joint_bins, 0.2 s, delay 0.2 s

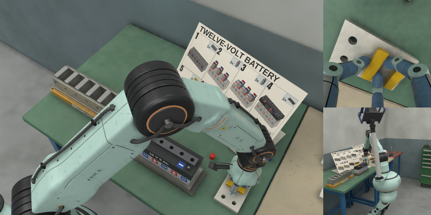R joints 38 35 101 7 38 -44, 386 -317 28, 0 -1 -100, 100 1 0, 22, tips 0 -21 148, 15 10 147, -15 10 147. Torso joints 280. Base. Camera -59 -336 938, 49 34 -80, 57 -82 1

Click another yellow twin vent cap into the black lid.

128 128 128 128 128 128 0 128 132 126 128 126 128 128 126 128 128 128 128 128
